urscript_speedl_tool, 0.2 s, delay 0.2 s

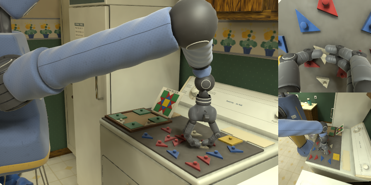R 256 503 1088, 0 100 0, -100 0 7, 6, tips 0 -17 159, 15 10 160, -15 13 160. Base. Camera 523, 0 25 97, 100 -1 0

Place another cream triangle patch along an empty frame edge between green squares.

speedl(in_tool([0.000, -0.001, -0.068, 0.00, 0.00, 0.00]), a=5)
rq_move(255)
set_thumb([0.000, 0.005, -0.007])
set_index([0.000, -0.005, -0.005])
set_middle([0.000, 0.000, 0.000])
set_base([0.000, 0.000, 0.00])
